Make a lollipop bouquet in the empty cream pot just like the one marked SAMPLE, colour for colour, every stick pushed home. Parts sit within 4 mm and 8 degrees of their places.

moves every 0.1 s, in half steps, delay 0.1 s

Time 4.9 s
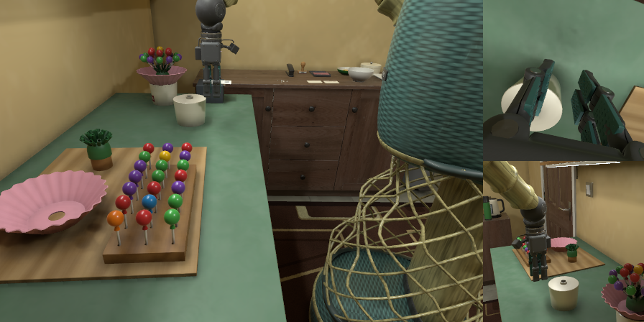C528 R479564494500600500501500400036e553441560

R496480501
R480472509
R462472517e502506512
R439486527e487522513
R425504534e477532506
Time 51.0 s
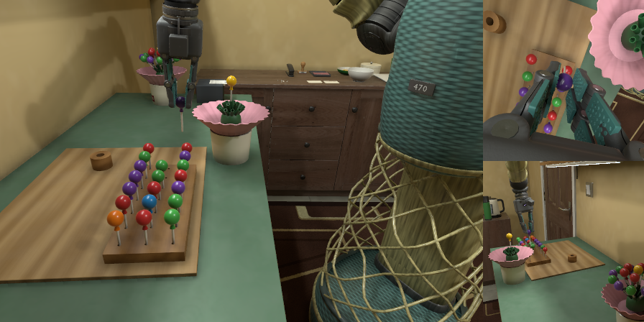C528 R474543407491598518599508510020e502438503

R558482495537496502500e527456419
R558488495536498500500
R558492495534498501500
R560494496535498503500
R560494496537498502500
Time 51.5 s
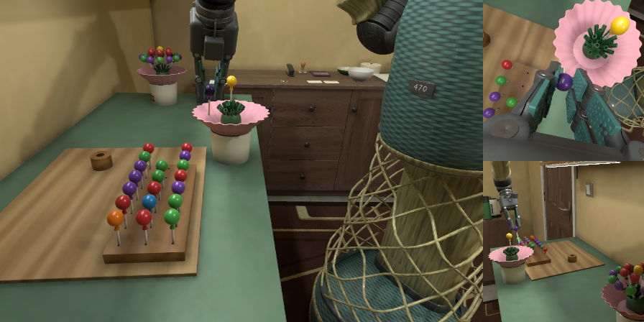C528 R489539407488587548599506515020e509428481

R558496497535498503500e529482418
R548506505530498502500
R537516517525498500500
R520522521515498499500
R506522519
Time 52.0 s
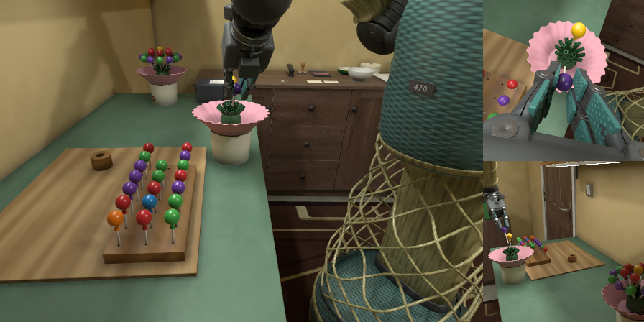C528 R500541409485572568598503518020e514426464

R500514513
hold
hold
hold
R499502503
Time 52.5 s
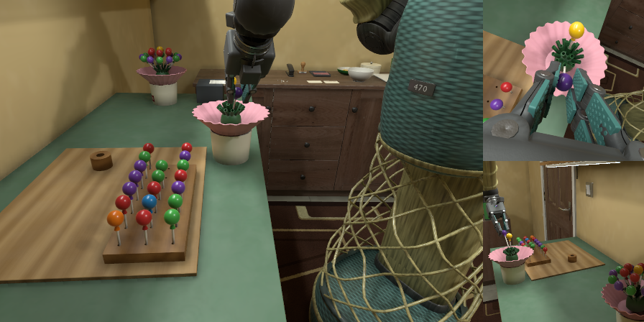C528 R501542411485572568598503518020e513427465

R498506507
R498506507
R498506505
R499508504
R501510504e496502506
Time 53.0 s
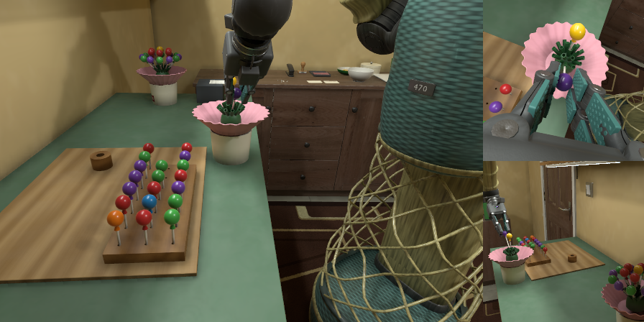C528 R500544413485572568598503518020e513427466

R501510504
R500510506
R500510506
R498508507
R498510507
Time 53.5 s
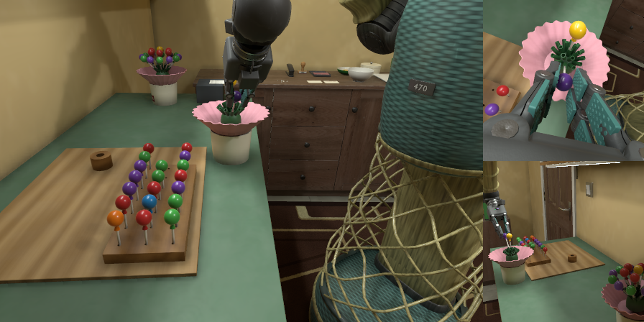C528 R500546414485572568598503518020e512428466

R498510507
R500510506
R500510506
R500510506
R500508506
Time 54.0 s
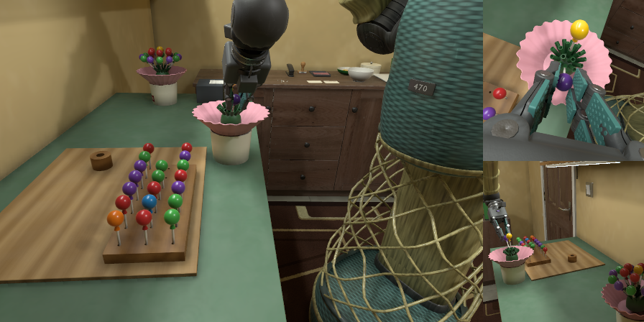C528 R499548416485572568598503518020e511429467

R500506506
R499506504
R499508504
R500502500
hold
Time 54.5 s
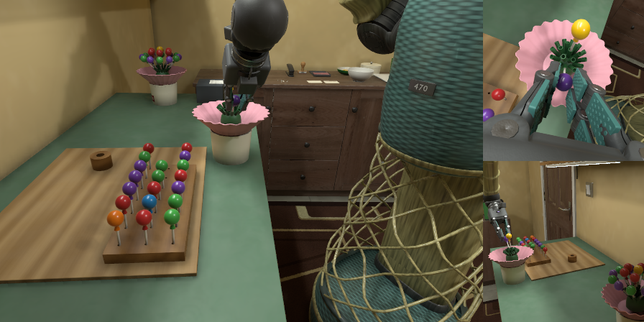C528 R499548416485572568598503518020e511429467

hold
hold
hold
hold
R494502500500512500500
R487502498500522500500
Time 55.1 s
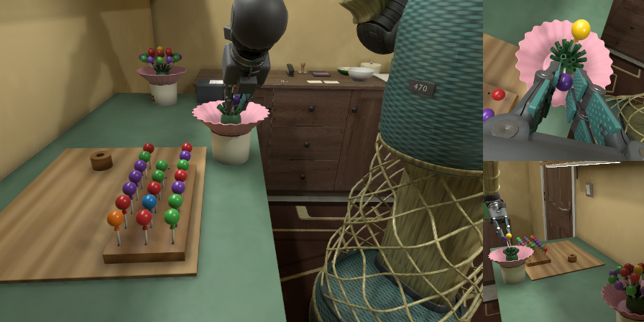C528 R499548417487572568599503515020e511429467

R480502498500528500500
R477502500500530500500
R477502501501532502500e486512509
R476504504501532502500
R477504506500532500500
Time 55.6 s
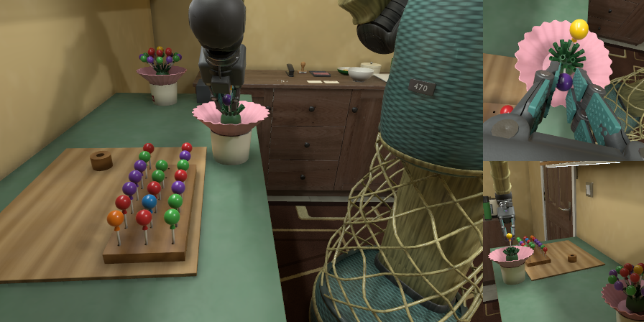C528 R493548417507572569599503486020e507433468

R479504505500532500500
R482504508500530500500
R484502508500524500500
R491502505501514502500
hold
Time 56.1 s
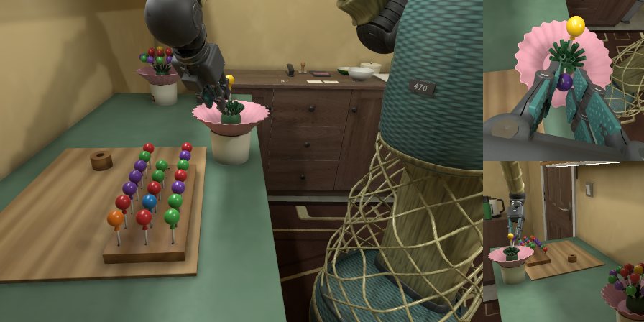C528 R488548418524572565593503462020e505435470

hold
hold
hold
R500504500500500500510
R500504500500500500509
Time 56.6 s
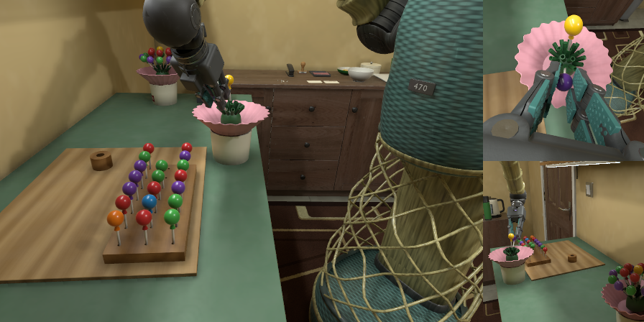C528 R488548418524572565593503462025e505435470

hold
hold
R499496496e501498508
R496488489
R492480475498498501500
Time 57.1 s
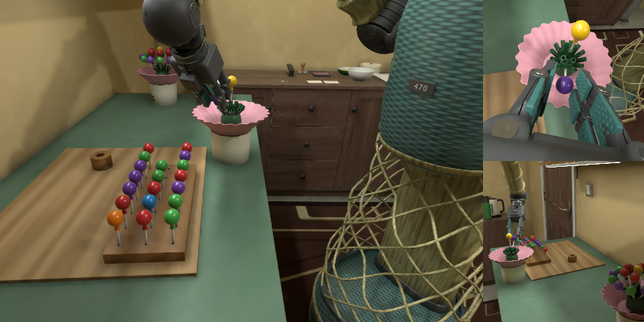C528 R488547417524572565593503462029e504435470

R485472461492496501500
R482476453486492503500
R481492458479486505500
R483506462472484505500
R484514465470482506500e493500541
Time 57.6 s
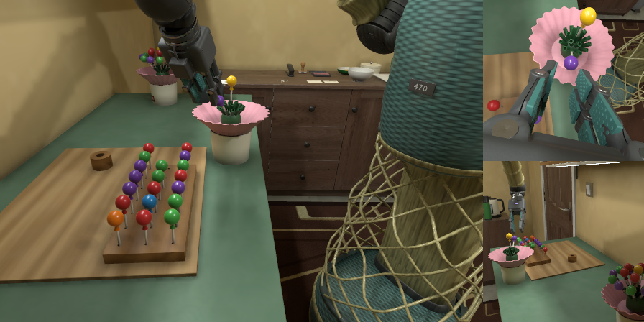C528 R483543406516582555596501471029e505434471

R485518469468482507500
R485520469468484507500
R485518469468484507500
R487518468468482507500
R486518471470482506500
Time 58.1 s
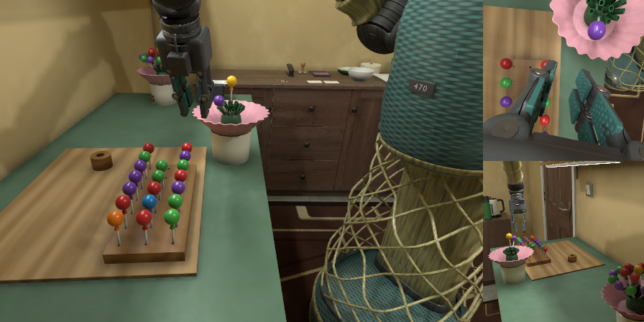C528 R479547397504595531599501487029e503436481

R485522469470482506500
R487526468468482507500
R487532468468484507500e483522544
R488542470470484506500e479530537
R489558474475486506500e477534527
